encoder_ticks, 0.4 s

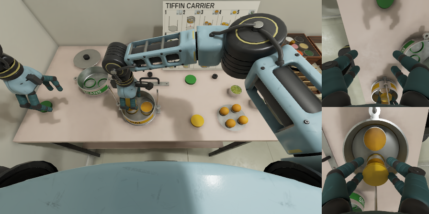R joints 93 -8 -106 79 -84 74 91, 394 118 89, 0 0 -100, -100 10 0, 43, tips 19 -29 131, 19 29 131, -19 34 132, -19 -34 131. L joints 107 95 -106 122 -91 91 22, 363 401 160, 0 0 -100, 100 -9 0, 67, tips 18 42 131, 19 -42 131, -19 -42 131, -19 42 131. Torso joints 676. Base. Head 0 63. Camera 116 3 575, 45 0 -89, 0 -100 0
3106,1962,839,2945,1094,2894,3081,43,19,-29,131,19,29,131,-19,34,132,-19,-34,131,3264,3125,837,3432,1010,3083,2297,67,18,42,131,19,-42,131,-19,-42,131,-19,42,131,676,0,0,2048,2048,2764

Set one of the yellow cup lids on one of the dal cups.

3068,1953,808,2925,1069,2858,3077,43,19,-30,131,19,30,131,-19,-9,116,-19,8,115,3264,3125,837,3432,1010,3083,2297,68,18,42,131,19,-42,131,-19,-42,132,-19,42,131,676,0,0,2048,2047,2762
